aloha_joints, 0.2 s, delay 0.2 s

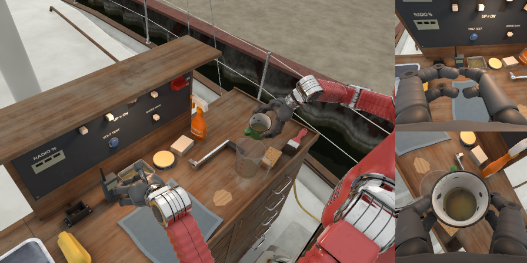R joints 55 40 -54 128 54 -85 97, 473 -79 221, 44 36 -82, 85 -46 25, 72, tips 19 -45 146, 18 43 147, -18 41 146, -18 -44 147. L joints 7 52 19 116 -124 68 -85, 550 480 298, 85 -9 -52, -10 -99 0, 0, tips 0 0 147, 18 -11 108, -18 -11 108, -18 11 108. Torso joints 538. Camera 78 726 988, 49 -54 -69, -71 -70 4
[0.127, 0.915, 0.336, 2.018, -2.164, 1.185, -1.485, 0.00, 0.000, 0.000, 0.147, 0.018, -0.011, 0.108, -0.018, -0.011, 0.108, -0.018, 0.011, 0.108, 0.963, 0.696, -0.951, 2.233, 0.946, -1.490, 1.692, 0.57, 0.019, -0.045, 0.146, 0.018, 0.043, 0.147, -0.018, 0.041, 0.146, -0.018, -0.044, 0.147, 0.538]

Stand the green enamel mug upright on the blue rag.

[0.127, 0.916, 0.337, 2.016, -2.162, 1.184, -1.487, 0.00, 0.000, -0.001, 0.147, 0.018, -0.011, 0.108, -0.018, -0.012, 0.108, -0.018, 0.011, 0.108, 0.896, 0.581, -0.936, 2.244, 0.840, -1.483, 1.942, 0.45, 0.018, -0.030, 0.145, 0.018, 0.016, 0.142, -0.018, 0.016, 0.142, -0.018, -0.016, 0.142, 0.538]
